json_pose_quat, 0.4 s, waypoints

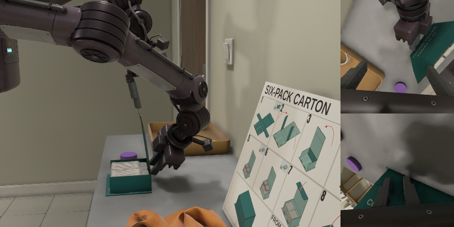R 488 -32 36, -41 55 -73, -4 -81 -58, 21. L 501 6 223, 20 -2 -98, -89 -41 -17, 106. Base. Camera 359 -986 373, 18 97 -19, 98 -19 -2
{"right": {"position": [0.488, -0.032, 0.036], "rotation": [0.304, -0.929, -0.047, 0.204], "gripper": 0.021}, "left": {"position": [0.501, 0.006, 0.223], "rotation": [0.047, -0.836, 0.539, -0.087], "gripper": 0.106}, "base": [0.000, 0.000, 0.000]}

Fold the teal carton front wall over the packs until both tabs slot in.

{"left": {"position": [0.486, 0.007, 0.214], "rotation": [0.051, -0.836, 0.539, -0.090]}}
